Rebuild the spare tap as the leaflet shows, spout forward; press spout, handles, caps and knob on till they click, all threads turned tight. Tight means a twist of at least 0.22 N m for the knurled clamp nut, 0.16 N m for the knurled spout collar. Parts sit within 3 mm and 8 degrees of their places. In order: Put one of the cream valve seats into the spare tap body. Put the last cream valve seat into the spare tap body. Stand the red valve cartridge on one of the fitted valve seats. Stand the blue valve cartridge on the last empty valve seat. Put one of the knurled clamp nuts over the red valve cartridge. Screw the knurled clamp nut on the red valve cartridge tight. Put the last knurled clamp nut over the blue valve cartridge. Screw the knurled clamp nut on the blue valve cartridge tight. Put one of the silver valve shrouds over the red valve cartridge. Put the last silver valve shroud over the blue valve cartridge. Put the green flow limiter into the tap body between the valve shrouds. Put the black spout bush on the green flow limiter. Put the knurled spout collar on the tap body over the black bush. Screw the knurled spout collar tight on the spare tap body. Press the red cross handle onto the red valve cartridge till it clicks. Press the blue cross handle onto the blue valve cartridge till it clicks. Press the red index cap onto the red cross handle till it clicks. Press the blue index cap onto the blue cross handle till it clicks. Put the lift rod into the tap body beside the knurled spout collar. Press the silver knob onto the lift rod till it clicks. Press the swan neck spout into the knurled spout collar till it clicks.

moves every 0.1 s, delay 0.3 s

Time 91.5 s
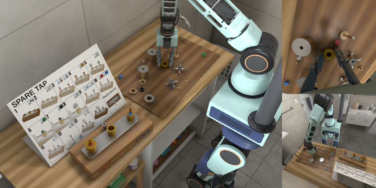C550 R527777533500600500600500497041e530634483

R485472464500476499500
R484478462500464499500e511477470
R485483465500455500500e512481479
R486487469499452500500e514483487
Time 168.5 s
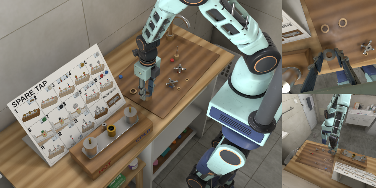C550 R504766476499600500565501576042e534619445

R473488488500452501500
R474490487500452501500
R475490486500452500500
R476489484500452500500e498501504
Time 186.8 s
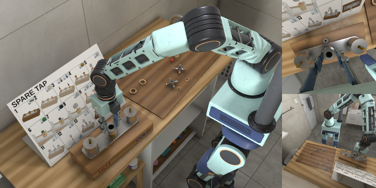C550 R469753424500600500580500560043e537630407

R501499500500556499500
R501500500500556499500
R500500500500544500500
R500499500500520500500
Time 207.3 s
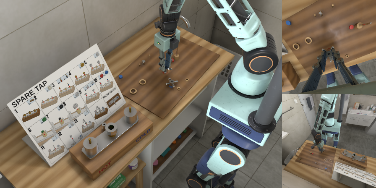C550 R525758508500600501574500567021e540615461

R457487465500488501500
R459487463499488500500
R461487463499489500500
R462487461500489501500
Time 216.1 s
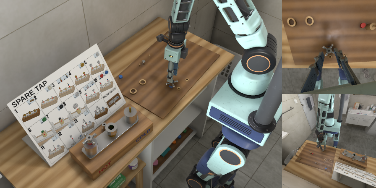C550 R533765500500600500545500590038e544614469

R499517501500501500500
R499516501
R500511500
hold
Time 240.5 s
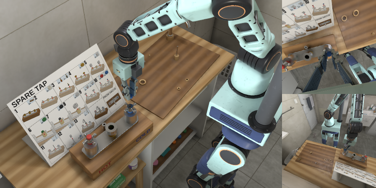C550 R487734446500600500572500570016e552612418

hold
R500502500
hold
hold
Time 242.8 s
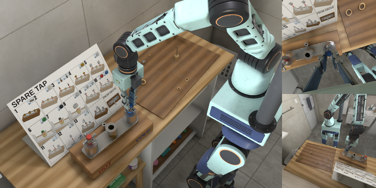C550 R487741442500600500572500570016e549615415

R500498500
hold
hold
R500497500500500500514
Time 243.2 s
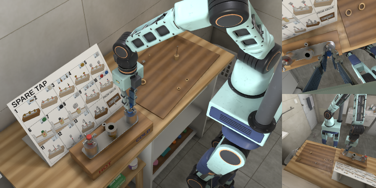C550 R487741442500600500572500570016e550615415

hold
hold
hold
R501495502
R504485507
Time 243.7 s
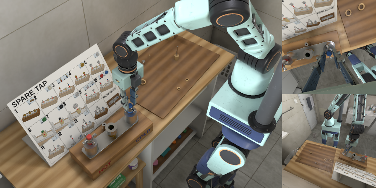C550 R487740442500600500572500570031e550614415

R511482519500500500490
R519488535
R524496546e505490521
R525502549e500493520
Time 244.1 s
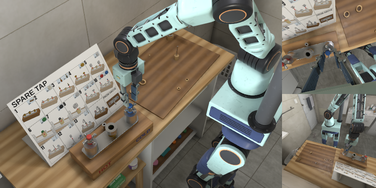C550 R488736444500600500571500570030e552613416

R526506549e497495522
R526507549e496497523
R526506549e495498523
R526506549e493499523
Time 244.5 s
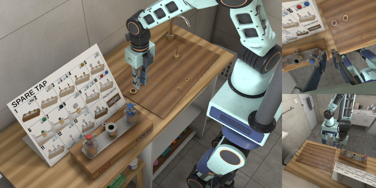C550 R497734461500600500571500570020e555608425

R526506548e492501524
R526507549e491503525
R526506549e490504526
R525506549e490505528
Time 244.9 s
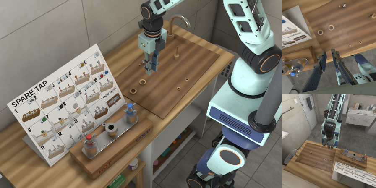C550 R510737485500600499572501570020e552607436

R525506549e490506529
R526506549e490508531
R526506549e491509532
R526506548e493510533
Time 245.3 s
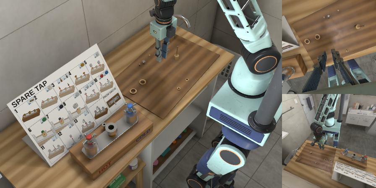C550 R522740507500600499572500570020e548608449

R525507548e494512535
R525508547e495514536
R522512541e496515533
R516516530e496515528
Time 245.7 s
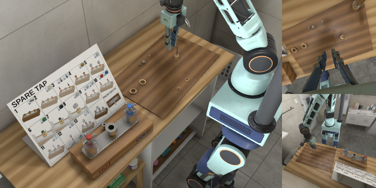C550 R533743529500600499572500570020e544612464

R509517517e496512520
R503515507e496508511
R500510501e497504505
Re499501501
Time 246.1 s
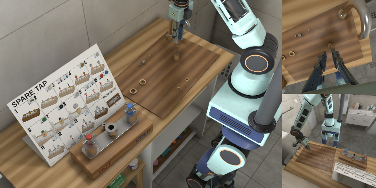C550 R541749545500600499572500570020e542619479

hold
hold
hold
R500509499
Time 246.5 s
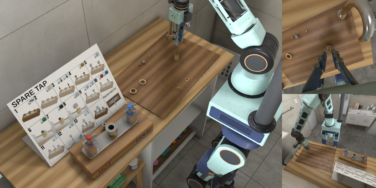C550 R542753545500600500572500570020e541621482

R500518498
R500521499
R500519500
R500514500
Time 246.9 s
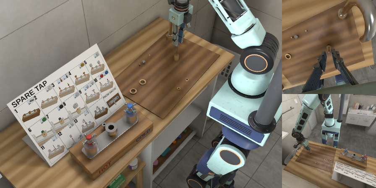C550 R542754545500600500572500570020e541622483

R500509500
R500505500
hold
R500500500
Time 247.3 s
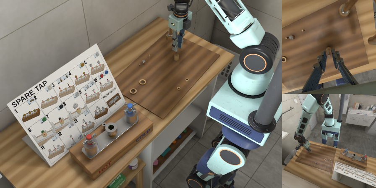C550 R542762545501600500572500570020e539626487

R500499500500500501479
hold
R500500500500500500500
hold
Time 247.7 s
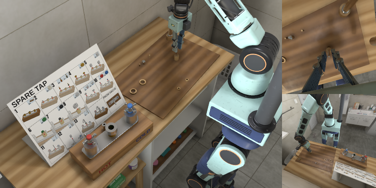C550 R542763545500600500572500570020e539627487

hold
hold
hold
hold
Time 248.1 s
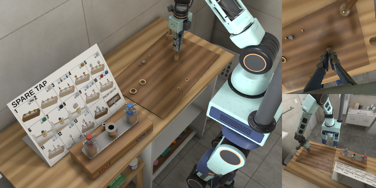C550 R542763545500600500572500570005e539626488

R500488500e500495492
R499475498
R493467489
R485467479
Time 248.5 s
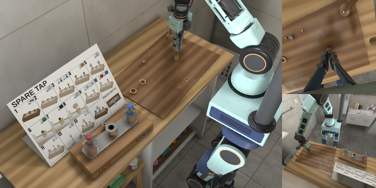C550 R542763545500600500572500570004e539626488

R477475468
R472485460e498488462
R470492458
R469494458
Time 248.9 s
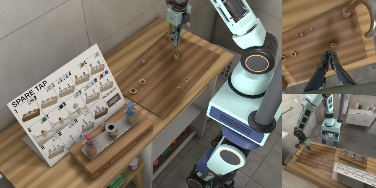C550 R539750540499600500572500570004e542619477

R469495457
R470494457
R470494458e501497470
R469494457e500499470
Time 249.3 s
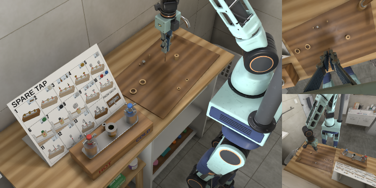C550 R524745520500600501572500570004e542614461

R469495457e502500472
R469494457e503500474
R470494458e502501475
R470494458499500500500
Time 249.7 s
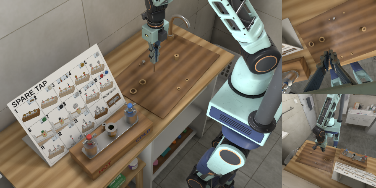C550 R511742501500600501572500570004e542612447

R469495458
R470494458
R470494457
R470494457e499508477
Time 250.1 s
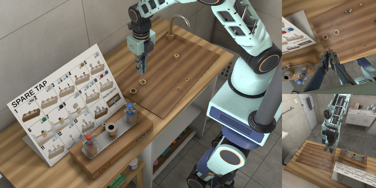C550 R497740482500600500572500570004e543612435

R469495458
R469495458
R470494458
R470494457
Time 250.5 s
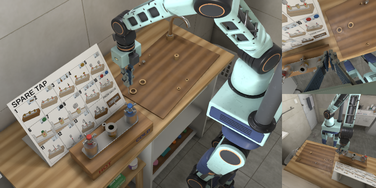C550 R484737463500600500572500570004e543615425

R471496458e493515481
R472499461
R478506470
R485513480
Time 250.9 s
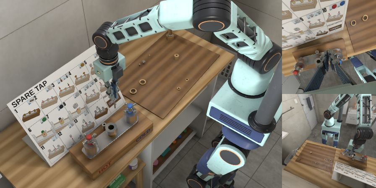C550 R470735444500600500572500570004e541620417

R493514490
R498512497
hold
R500501501
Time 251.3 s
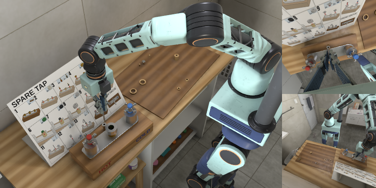C550 R462738433500600500572500570004e537627411

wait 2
R500501501
R500503501
R500504500
R500504500
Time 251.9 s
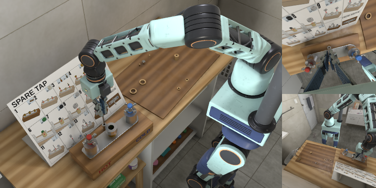C550 R461740432500600500572500570004e536628411

R500504500
R500504500
hold
hold
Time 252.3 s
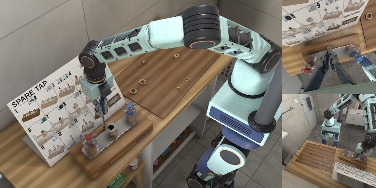C550 R461742432500600500572500570004e535629411

hold
R500508500
R500515500
R500517500
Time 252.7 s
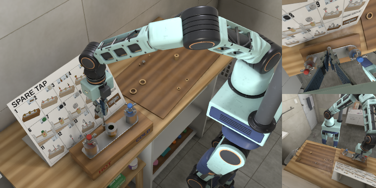C550 R461743432500600500572500570004e535630411

R500514500
R500508500
R500503500500500500512
hold
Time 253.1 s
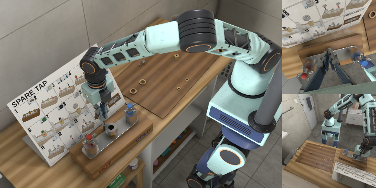C550 R461749432500600500572500570004e533632411

hold
hold
hold
hold
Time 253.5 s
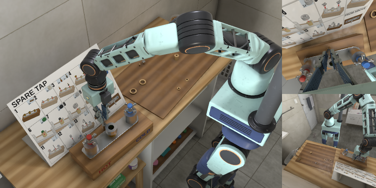C550 R461750433500600500572500570018e532633411

R500487500e505496497
R502474504
R508476521500498500500
R515486540500496500514
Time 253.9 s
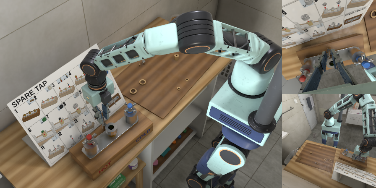C550 R462750433500600500572500570018e532633411

R518497550500493500500
R519506551500488500500
R519510550500484500500e494494526
R519510550501483499500
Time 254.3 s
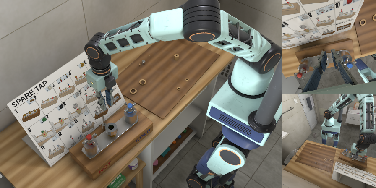C550 R466741444499600500569501573023e536626415

R519510550501482500500
R519511550500482500500
R519510551500482500500
R519510550500482500500
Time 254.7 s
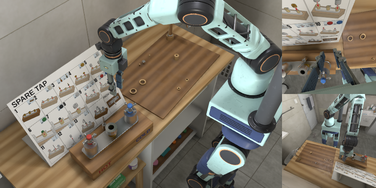C550 R473745464500600500552500585032e534623427

R519510549501482500500e495503531
R519511550501482500500e495505531
R518510549501482500500
R519510550500482500500
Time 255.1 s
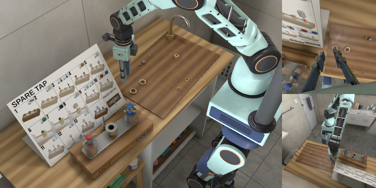C550 R482749486500600499527501596032e532621443

R519510550500482500500
R519511550501483500500
R519512550501486500500
R518513547500490500500e500514534
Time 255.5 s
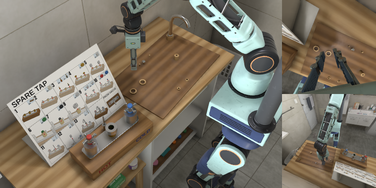C550 R491755511500600499496501600032e530624459

R515517538500494501500e498516528
R510520525e497515521
R504518512e497511512
R501513504501500500500e497508506
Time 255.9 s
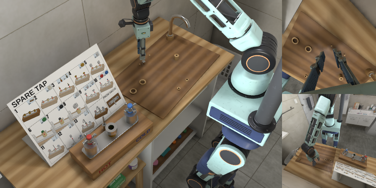C550 R499760532500600499477501597032e530629475

R500507500
hold
hold
hold
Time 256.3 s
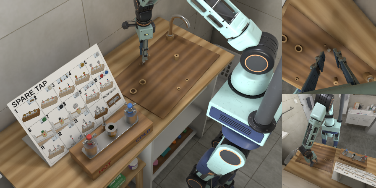C550 R501767537500600499475501597032e529634482

R499507499
R499515499
R500519499
R500516500
R500512500
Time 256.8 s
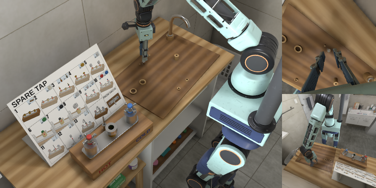C550 R501769537500600500475500597032e529635483

R499508500
R500504500
hold
hold
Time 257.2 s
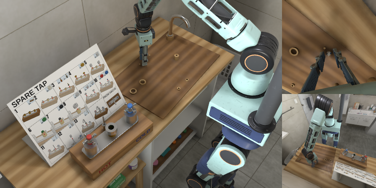C550 R501775536500600500475500597032e527639485

R500500500500500500475
hold
hold
hold
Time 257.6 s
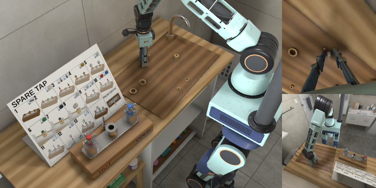C550 R501777536500600500475500597032e527640485

hold
hold
hold
hold
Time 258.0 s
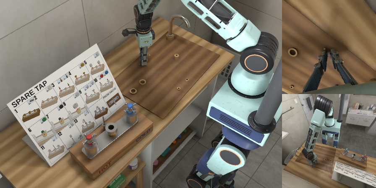C550 R501777536500600500475500597015e527640485

R499488496
R496475490
R491469476500503500500
R486472462500506499500
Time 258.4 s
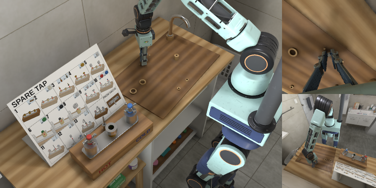C550 R501777536500600500475500597015e527640485

R482476455500509499500e498482457
R482479452500513499500
R482481451500516500500
R482482451499517500500
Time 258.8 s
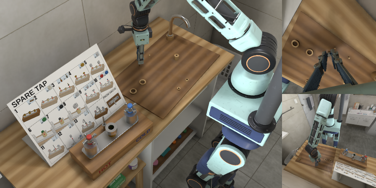C550 R496764524500600500481499598015e529631475

R481482451499518500500
R481482451499518499500e504493460
R482482450499518499500e505495460
R481481450500518500500e507496462
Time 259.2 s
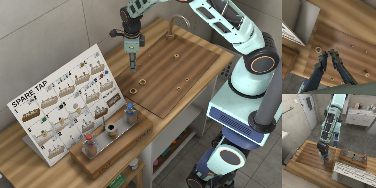C550 R488755502499600500506500600015e529624456

R481481451500517500500e509497465
R481482452499517500500e509498468
R481482451499518500500
R482482451500518500500
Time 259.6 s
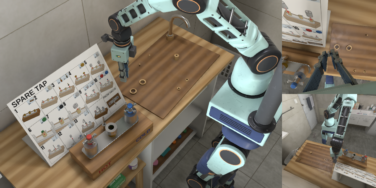C550 R480747480500600501533500594015e532621439

R482482451500517500500
R482482451499516500500
R482483452499514500500e505507475
R482486453500510500500
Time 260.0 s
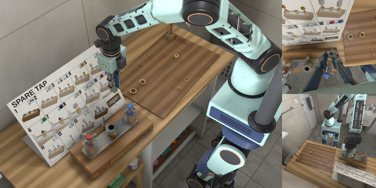C550 R472739458500600500557500582015e536621425

R485496460500505500500
R489505472
R494510486499501500500
R498511496
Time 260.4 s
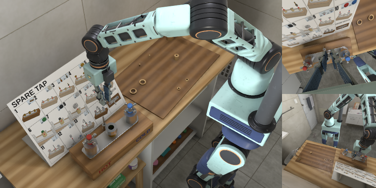C550 R464732437500600501571500570015e539624413

R500508500
hold
hold
hold
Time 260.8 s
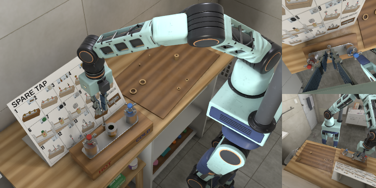C550 R462736432500600500572500569015e537627410

R500504500
R500509500
R500510500
R500509500
R500507500
